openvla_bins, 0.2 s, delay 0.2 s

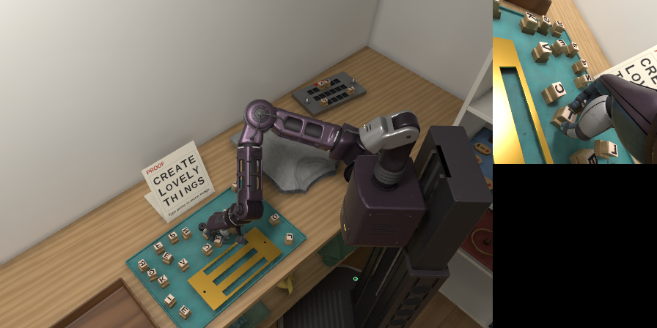R -89 230 1382, 0 64 77, -97 -18 14, 15, tips 13 20 104, 13 59 105, 5 37 62, -8 33 55, -17 33 50. Base. Camera 1246, 1 -65 -76

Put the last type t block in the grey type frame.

128 128 128 127 128 128 20 128 130 128 128 125 128 128 128 128 128 128 128 128 128 128 128 128 128
